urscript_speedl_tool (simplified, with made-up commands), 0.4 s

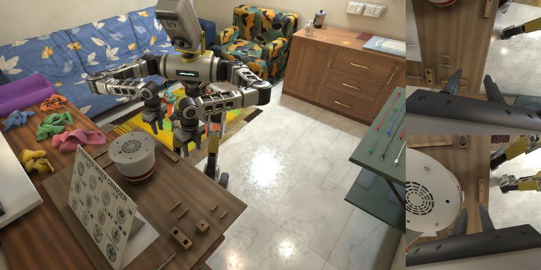R -230 697 827, -1 100 0, 55 0 83, 27. L -66 684 678, 0 100 0, 75 -1 66, 51. Base. Camera 927, -2 67 75, 100 3 0

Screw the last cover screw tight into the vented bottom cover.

right: speedl(in_tool([-0.049, 0.028, 0.000, 0.01, 0.00, -1.29]), a=5)
right: rq_move(193)
left: speedl(in_tool([0.000, 0.000, 0.000, 0.00, 0.00, 0.00]), a=5)
left: rq_move(137)
set_base([0.000, 0.000, 0.000])
